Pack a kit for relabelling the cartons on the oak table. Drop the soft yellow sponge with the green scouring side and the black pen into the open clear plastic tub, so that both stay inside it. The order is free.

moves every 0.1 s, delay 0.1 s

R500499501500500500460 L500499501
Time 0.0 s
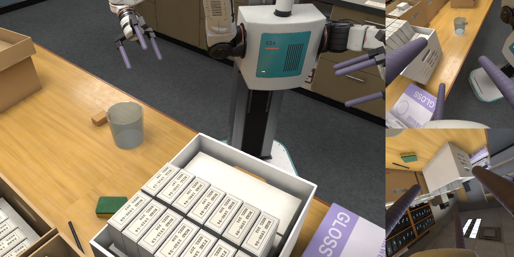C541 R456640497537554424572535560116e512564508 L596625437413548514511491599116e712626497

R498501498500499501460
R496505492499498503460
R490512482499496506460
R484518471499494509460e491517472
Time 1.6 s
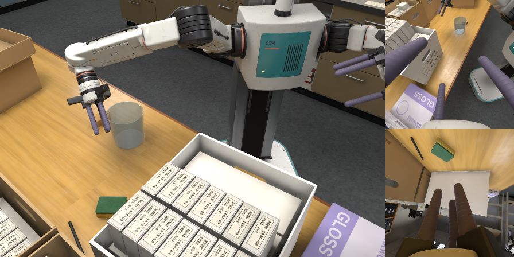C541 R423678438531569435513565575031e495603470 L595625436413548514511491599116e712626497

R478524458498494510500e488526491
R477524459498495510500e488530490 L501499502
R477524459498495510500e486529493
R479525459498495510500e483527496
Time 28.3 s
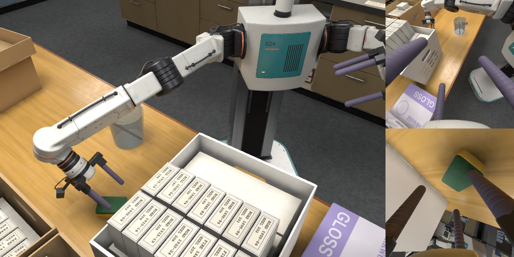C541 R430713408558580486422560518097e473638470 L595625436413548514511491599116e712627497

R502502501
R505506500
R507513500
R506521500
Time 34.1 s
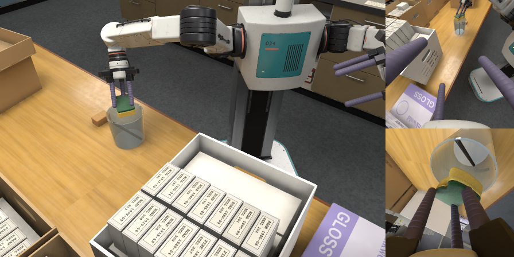C541 R431686492508585448488553584056e500599471 L595625436413548514511491599116e712627497

R500502501
R500507501
R501514501
R501520501e495513493
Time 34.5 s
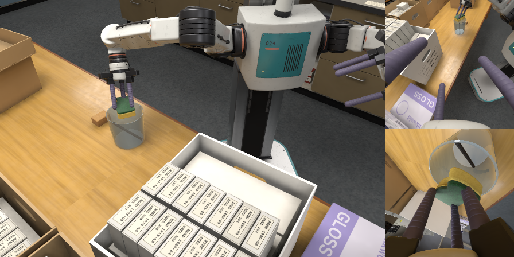C541 R432690492508585448488553584056e499600471 L595625436413548514511491599116e712627497

R500522501e495516491
R500521501
R500516501
R501509501
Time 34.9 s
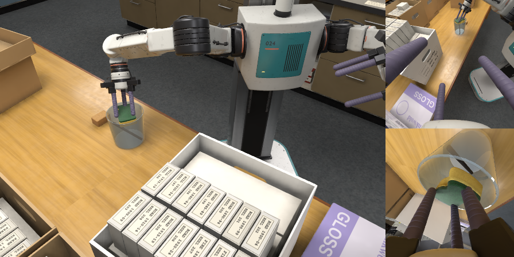C541 R431698492508585448488553584056e496605469 L595625436413548514511491599116e712627497

R501504501
hold
hold
hold
R500498501500500500533
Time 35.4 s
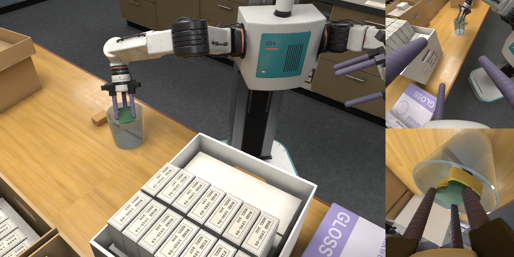C541 R431700492508585448488553584056e495606469 L595625436413548514511491599116e712627497

hold
R501499501
hold
hold
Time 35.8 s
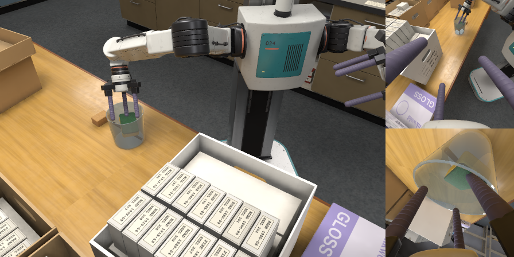C541 R431700492508585448488553584089e495606469 L595625436413548514511491599116e712627497

hold
hold
hold
R500492501
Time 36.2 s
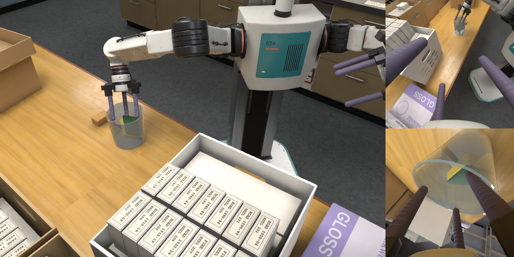C541 R431700492508585448488553584089e495606469 L595625436413548514511491599116e712627497

R501484501
R503474502e514490501
R506465504e519486502
R514461509e523481504
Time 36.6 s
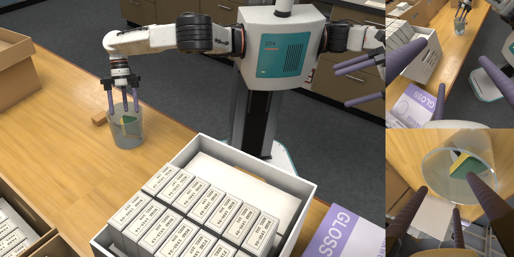C541 R432690492508585448488553584089e500601470 L595625436413548515511491599116e712627497

R522462513500500500500e526480506
R529467517e528483505
R534472520e528487504
R535476520e527489504
